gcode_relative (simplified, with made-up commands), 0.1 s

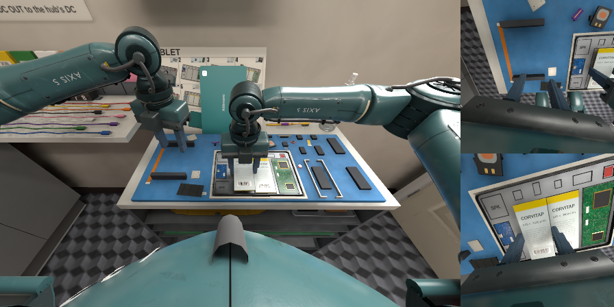R 388 -38 39, 2 -4 -100, 0 -100 4, 55. L 407 149 116, 0 0 -100, -28 -96 0, 45. Base. Head 0 46. Camera 110 0 389, 70 0 -72, 0 -100 0

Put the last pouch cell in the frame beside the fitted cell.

T1 G91 G1 X0.0 Y0.0 Z-2.0 A0.0 B0.0 C0.0 S47.2
